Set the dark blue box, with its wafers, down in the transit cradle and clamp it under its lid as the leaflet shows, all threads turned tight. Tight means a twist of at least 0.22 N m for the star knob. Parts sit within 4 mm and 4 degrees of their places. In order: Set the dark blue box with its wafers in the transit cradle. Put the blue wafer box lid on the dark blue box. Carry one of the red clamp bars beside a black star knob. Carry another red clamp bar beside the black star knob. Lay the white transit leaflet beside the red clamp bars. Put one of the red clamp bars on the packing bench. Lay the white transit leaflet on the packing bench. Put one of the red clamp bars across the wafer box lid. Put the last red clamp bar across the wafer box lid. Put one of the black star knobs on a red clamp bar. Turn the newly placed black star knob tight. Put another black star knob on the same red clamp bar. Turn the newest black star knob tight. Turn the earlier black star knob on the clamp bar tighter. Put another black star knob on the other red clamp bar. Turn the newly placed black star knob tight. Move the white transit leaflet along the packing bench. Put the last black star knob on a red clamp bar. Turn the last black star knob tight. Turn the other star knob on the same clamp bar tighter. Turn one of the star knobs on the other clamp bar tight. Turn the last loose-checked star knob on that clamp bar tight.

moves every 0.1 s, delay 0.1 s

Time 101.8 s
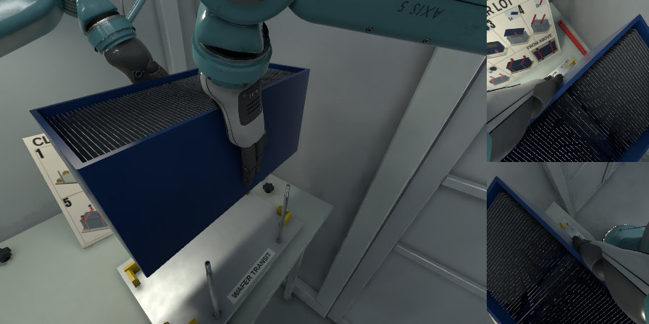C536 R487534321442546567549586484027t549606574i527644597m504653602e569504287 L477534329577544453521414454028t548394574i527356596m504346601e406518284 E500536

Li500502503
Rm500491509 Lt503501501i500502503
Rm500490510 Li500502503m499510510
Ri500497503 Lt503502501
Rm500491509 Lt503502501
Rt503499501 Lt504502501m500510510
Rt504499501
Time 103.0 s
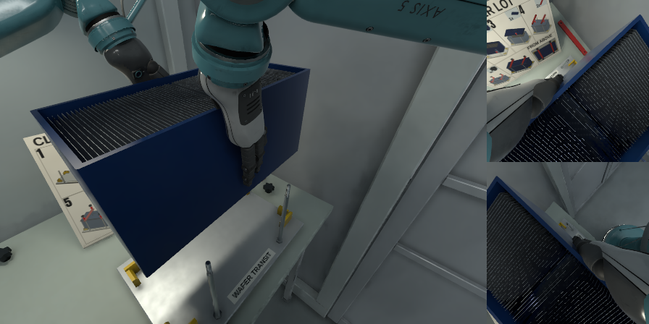C536 R487534321442546567549586484028t547606574i527644597m505654602e569504287 L477534329577544453522414454028t547394574i527356597m505346602e407518283 E500536

Rt503500501 Lt503501500i499506506m499509509
Rt504499501 Li500502502
Ri500496504m500490509 Li500504503
Lt504501501i500502502m499510509
Rt501499500m501490509 Lt503501501i500502502
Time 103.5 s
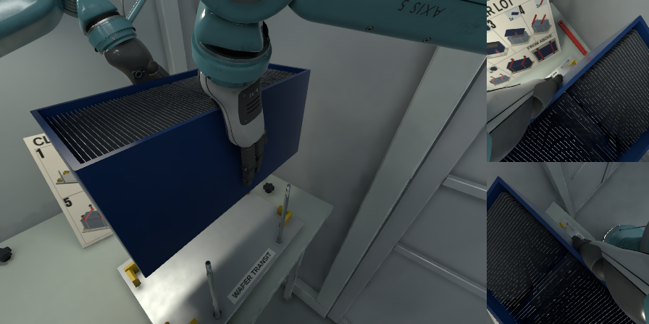C536 R487534321442546567549586484027t549606574i526643597m504653602e569504287 L477535329577544453522414454028t547394574i527357597m505346602e407518283 E500536

Lt504501501m499510510
Rm501489510 Lm499510510
Rm501489511
R493497504m501488511 L513496489t502501500
R493500505t502499501 L513499489502504501500
R493504505500498500500m500490511 L512503490
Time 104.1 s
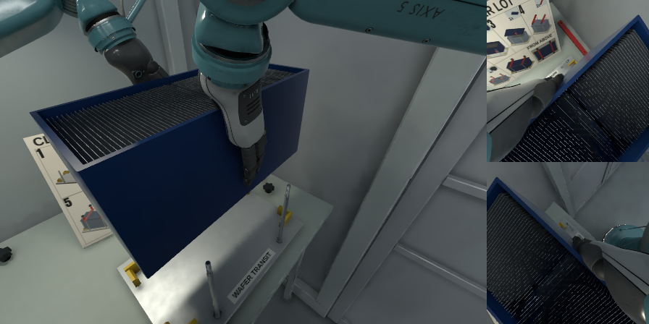C536 R487535321442546567549586484027t547606574i527643597m505653602e569505288 L477535329577544453521414454028t549394574i527356596m504346601e406518284 E500536

R494507505 L512506490501504502500m500511511
R494511506500498500500 L513510490i500503503
R494514506499498501500 L513513490501503502500
R494518506m501490510 L513516490t502501501
R493521506m501490509 L512520490i500503504
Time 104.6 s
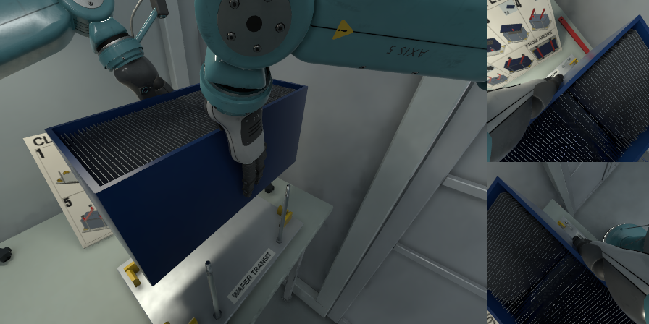C536 R488543321441546567547586483027t547606574i527643597m504653602e571510290 L478543330576545453523413456028t548394574i527356596m504346601e405522284 E500536

R493524506m501491509 L513523489
R493527506i500497504m500490509 L512526489
R493528506 L513528489502504501500e498509501
R492529505 L513529489e499507501
R492527505t502500500 L513527488e499509501
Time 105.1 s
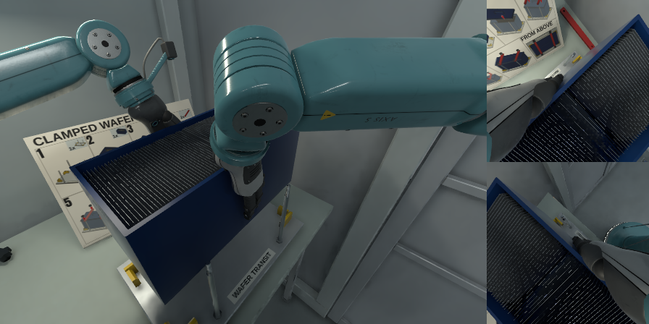C536 R488560322441546567547586483027t547606574i527643597m504653602e572518293 L478560330576545453524414455028t548394574i527356596m504346602e402530284 E500536

R492525506i500498503 L512524488t503501500m500512511
R492521506 L513521489
R492518506t502499500i500496504m501490510 L513517489m500512512
R492514506t503498500i500494506 L513513489
R492511506t504498501i500495505 L513510489
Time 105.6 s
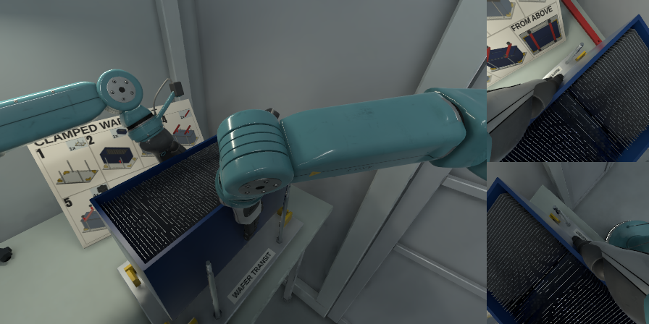C536 R488574322441545567547586483027t549606574i526643597m504653602e572524295 L478574330576545453524414455028t548394574i527356596m504346601e400535284 E500536

R491507506t505497501i500498502m501491509 L513507489t503502501
R491504506t505498501m500491509 L513505489
R491499506i499498501m500492509 L513500489
R492496506t503499500 Lt503501501
Rm499491509
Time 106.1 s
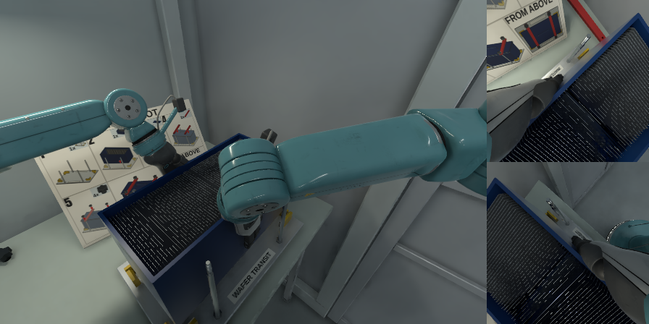C536 R488580322441545567547586483028t550605574i527643597m505653602e571528296 L477580330576545453524414455028t547394574i527356597m505347602e400539284 E500536

Rm499492508 Lt502501501i499504503
Rt502499500i499499502 Lt502501501m499512512
Rm498492508 L513493490t503502501i499504504
Rt502500500 Li500505505
Rt503499500 Lm500512511
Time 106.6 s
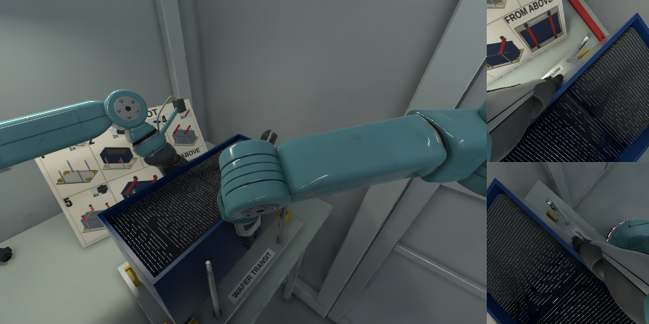C536 R488580322441545567547586483027t548606574i527643597m505653602e571528296 L477580330576545453524414455027t548394574i526357596m504347602e400539284 E500536

R491497507500499500500t502499500 L513497491501505501500t503501500
R491502507499500500500t502499500 L513502491500506501500
R491506507499500500500 L513506491i500505505
R491506507t503499500m499492508 L513506490
R491507507e491503502 L513506490
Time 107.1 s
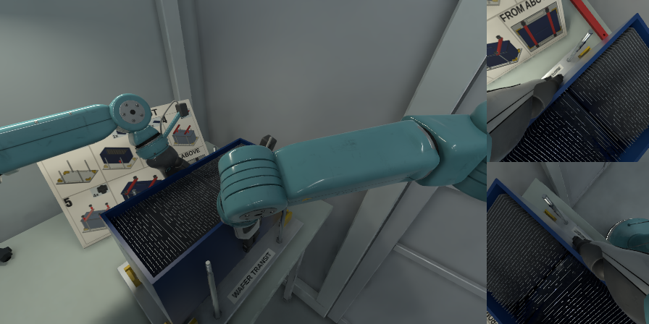C536 R488584322442546567546587481027t548606574i526643597m504653602e571531296 L477584330574546451524413456027t548394574i527357597m504347602e401541285 E500536

R492507506e491502502 L513507489m500511511e504500502
R492507507e492504502 L514508490i500504505
R492507507t504498501m499492508e492505502 L514507489
R492507507t503499501e492506502 L513507489i499505506m500511510
R491505507t504498501e492503501 L513504490i499504505
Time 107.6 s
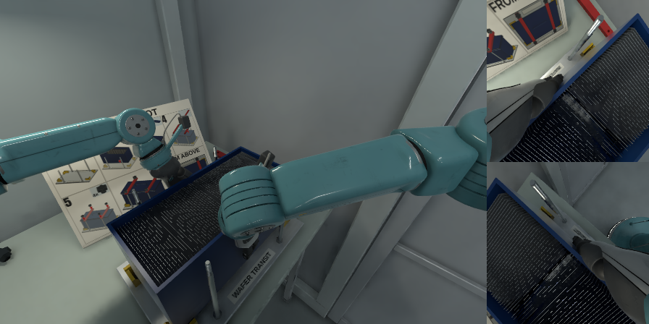C536 R488591322442546567546587481027t547606574i527643597m505653602e570534296 L477591330574545451524413456027t547394574i527357597m504347602e401543285 E500536

R491501506t503499501 L513501490i499503504
Lm500510510
Rt501500500 Lm500510510
hold
R492499507m498493507 Lm500509509
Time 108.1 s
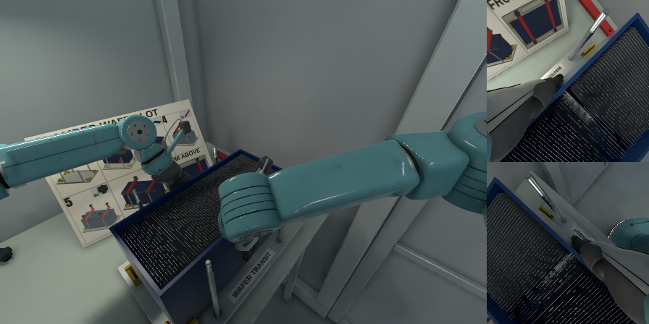C536 R488593322442547567547586481027t551605574i527643597m505652603e570534297 L477593331574547452524414454027t548394574i526357598m504348603e401544285 E500536

R494499504m498493506 L510499492i500503503
R498498501i500499501 L505498496m500508508
R501497498m498494506 L501497500i500502502
R504496496m498493507 L497496504m500507507
R503489494501500500500t501499500i500501499 L494489503500501499500i500501501
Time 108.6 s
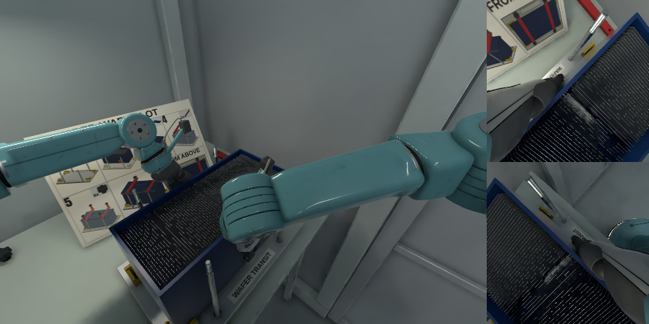C536 R489592321441546566547586482025t551605574i527642598m504649606e571534297 L476592332573547450523414454025t550395574i526359600m504351607e402544286 E500536

R500481493502499499500t504499500m499496504 L492481500501500498500t504501501i500499498m501505505
R496470492502498498500 L490469497502499497500t505501500i500498497m501504504
R495460491502498498500m500499501 L490459496502499497500m501501501
R495452491502499498500t502500500m501500500 L490451496i500498498m500496495e491478493
R496447491501500499500m501506494 L491447495m500494493e495474494
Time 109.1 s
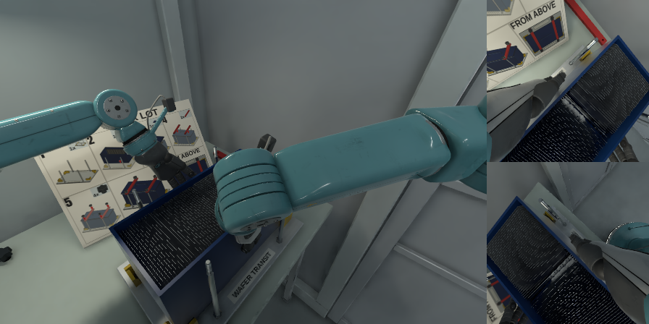C536 R488575317441546567550585486025t555604574i527643597m503646610e570524295 L472575331575545452521415452025t555396574i526357597m505355610e397537282 E500536

R496448492m501507493 L493448495m500492492e499474496
R496453493t501499500m501506494 L494453496t501500500
R497463495t500499500m501503497 L496463498499500500500
R498473497t499500500 L497473498
R499485498 L498484498
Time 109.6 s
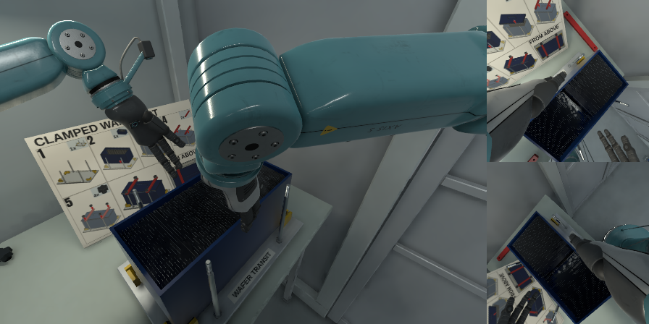C536 R486553314441546567550585486029t556604574i527643597m504653602e568512292 L469553329575545452521414453030t556396574i526356596m505347602e397527281 E500536

Lt501500500
hold
hold
Rt501500500 Lt502501501i500501502
R500499500 Lt513512507i499508509m500505504
Lt522538524i497516515m499518514
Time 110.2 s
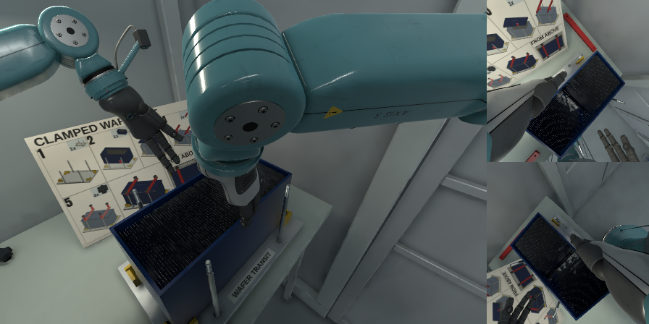C536 R486552313441546567550585486029t556604574i527643597m504653602e568512291 L468552328575545452521414453031t558397574i526357597m505347602e397527281 E500536

Lt508567540i496529522m499533519
Lt471588544i496528518m499532515
Lt439583528m500525510
Lt448552510i499511505m500517504
Lt472527498
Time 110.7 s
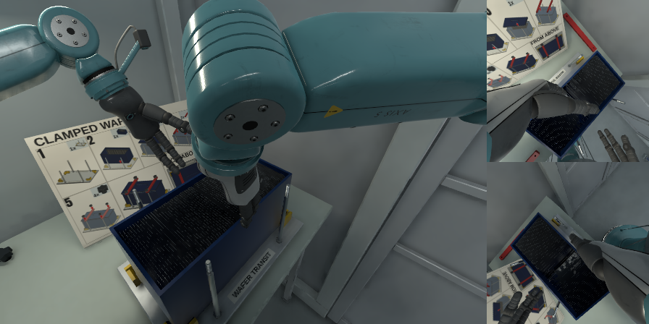C536 R486552314441546567550585486029t556604574i527643597m504653602e568512291 L468552328575545452521414453084t548485625i522389622m504384623e397527281 E500536

Lt491510497
Lt495505499m500501500
hold
hold
R500492500 L495493503501500500500t499493501i500508501m500503500
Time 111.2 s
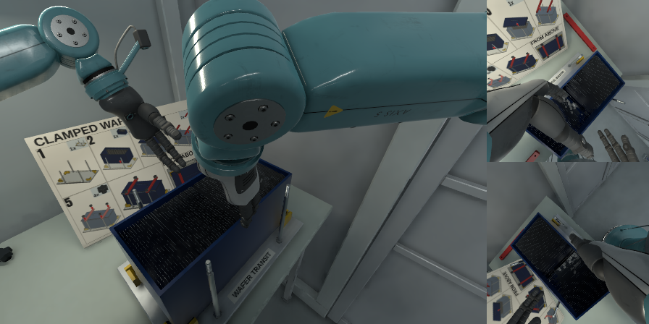C536 R486552314441546567550585486029t556604574i527643597m504653602e568512291 L468552328575545452521414453096t516513623i522394624m504394625e397527281 E500536

R500483500 L487488506t499488501i500514501m500509500
R500477500 L476489510502501500500t500487501i500516501m500513500
R500476500 L466494513503503501500t500487500i500514500m500512500
R500475501 L458497512507505502500t500487500i500514500m500512500
R500475500 L455498508510507502500t500487500i500514500m500512500
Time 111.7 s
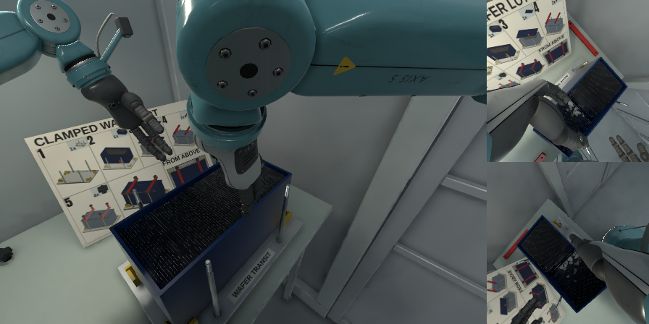C536 R486542313441546567550585486029t556604574i527643597m504653602e568507289 L457548333573547451520417449071t515496624i521413625m504407625e395526279 E500536

R500477500 L452498504513510503500t500487500i500513500m500512500e484499487
R500482500e499489494 L451499501515511503500t500488500i500505500m500512500e481498485
R500490500 L449500496515511503500t500491500i500504500m500512500e477501479
L447501491515511503500t500499500m500501500
L446502488515511504500t501490498i499511499m500502499
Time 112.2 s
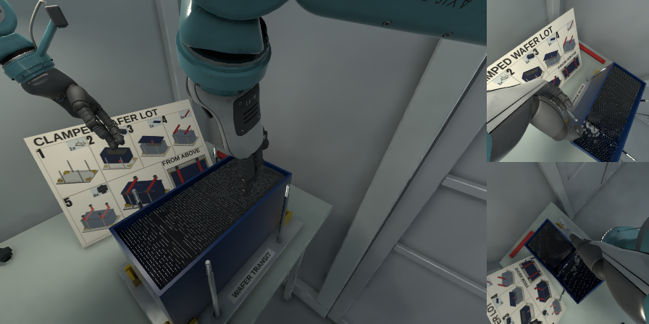C536 R486533314441546567550585486029t556604574i527643597m504653602e568503287 L433548334563561453514431429040t515480624i521426625m504424625e387526272 E500536

L447503487514511504500t500499500i500502500m500503500
L448504484513511503500t500492499i500503500m500505500
L448505481513511503500t499503501i500496501m500500501
L448506479513510503500m500501500
L449506479514510503500
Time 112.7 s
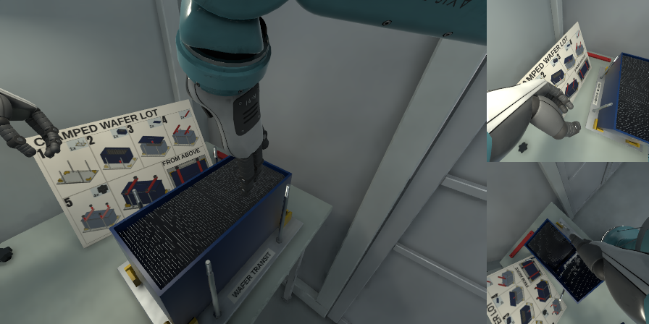C536 R486533314441546567550585486029t556604574i527643597m504653602e568503287 L404550326550576459501452412030t515474624i521431625m504428625e375531258 E500536

L451508477513510503500
L451509475513510503500
L452509473513510503500
L453510472513510503500
L454511471513510503500
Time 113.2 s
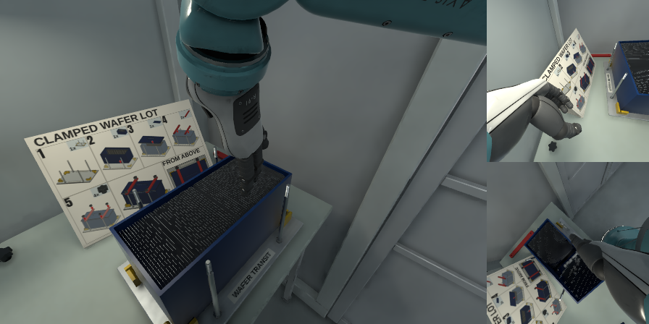C536 R486533314441546567550585486029t556604574i527643597m504653602e568503287 L375555312538588473485477404034t515478624i521429626m504429625e366537237 E500536

L455514470513510503500
L456515468514511503500
L457516467514511503500
L459517465514511503500
Re500499500 L462519464515511504500e499508478
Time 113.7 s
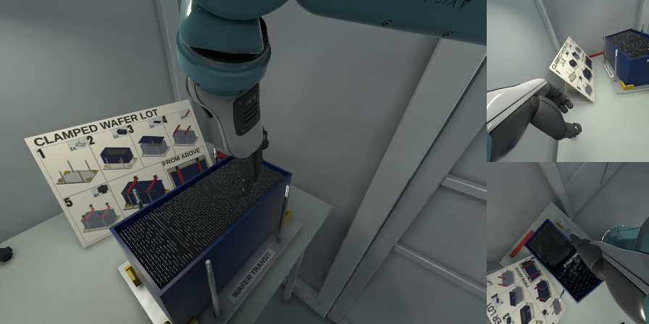C536 R486533314441546567550585486029t556604574i527643597m504653602e568503287 L352563295530595490468500405034t515478624i521429626m504429625e365540221 E500536

L466522463515511504500
L470524463515512503500
L473526462515512504500
L476527462515511504500
L483532461512510503500
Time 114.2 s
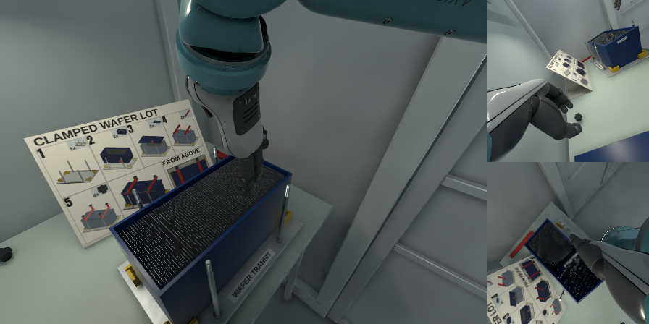C536 R486533313441546567550585486029t556604574i527643597m504653602e568503287 L337574278524596510450521416034t515478624i521429626m504429625e365543213 E500536

L491536461510508503500
L499535465507506502500
L505531471504504501500
L510528477502502501500
L513526481
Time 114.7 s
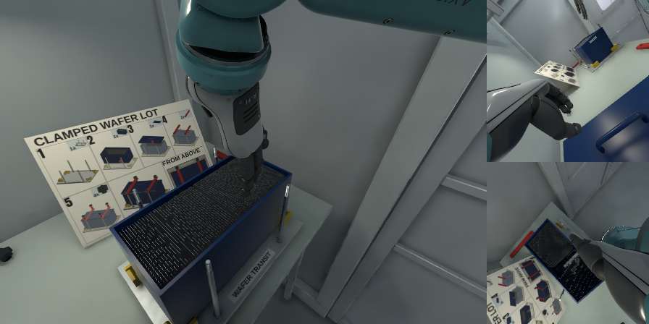C536 R486533314441546567550585486029t556604574i527643597m504653602e568503287 L333591260523595523439532427034t515478624i521429626m504429625e367547203 E500536

L514524483
L513522484
L508514490
hold
L500500500
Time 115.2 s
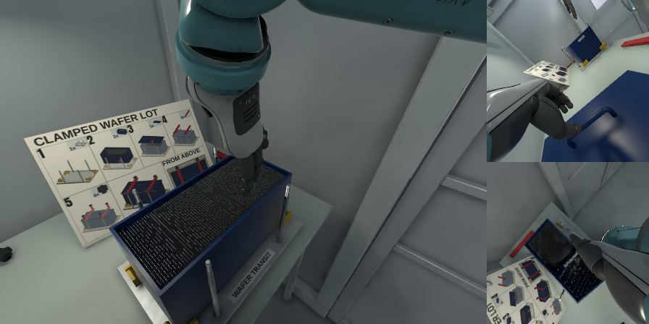C536 R486533314441546567550585486029t556604574i527643597m504653602e568503287 L339603252522595523438532428034t515478624i521429626m504429625e371551192 E500536

hold
hold
R500500499499500501500
R499502497497499501500
R499504495494498503500
R499506492491497505500e508502500
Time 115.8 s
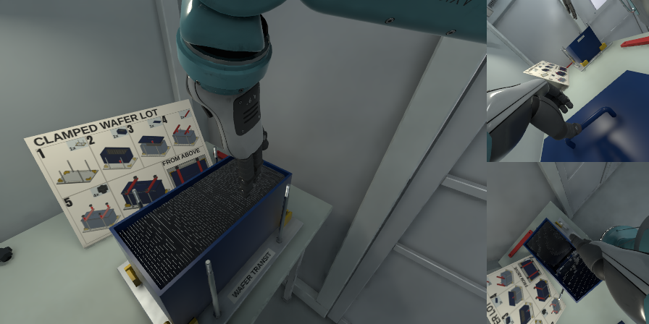C536 R486533312440547565549585484029t556604574i527643597m505653602e568504287 L339603251522595523439532428034t515478624i521429626m504429625e371551192 E500536

R498508488488495506500e512503500
R497507484486494508500e513504500
R497506481483494510500e515507501
R497503477480494513500e517509501
R496499474478494516500e519511501
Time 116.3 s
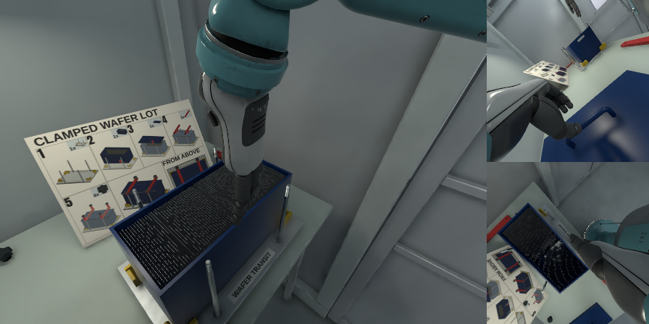C536 R484537304428552546539585466029t556604574i527643597m505653602e576506287 L339603251522595523439532428034t515478624i521429626m504429625e371551192 E500536

R495494473476495518500e522512500
R496486474474496521500e524512498
R497478475472497524500e526514497
R499470479472499526500e528516496
R501461485471502528500e527516495 Le501498500
